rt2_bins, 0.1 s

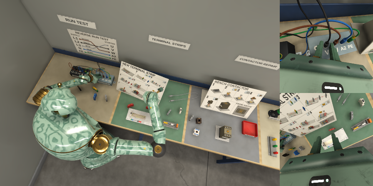R 490 -293 314, 36 13 -93, 3 -99 -13, 34. L 497 255 74, 75 -4 -67, -6 -100 -1, 21. Base. Camera 44 -457 1415, 36 21 -91, 58 -82 4

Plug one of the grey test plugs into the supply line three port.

0 128 128 128 128 128 128 176 125 128 130 128 128 128 205 128 128 128
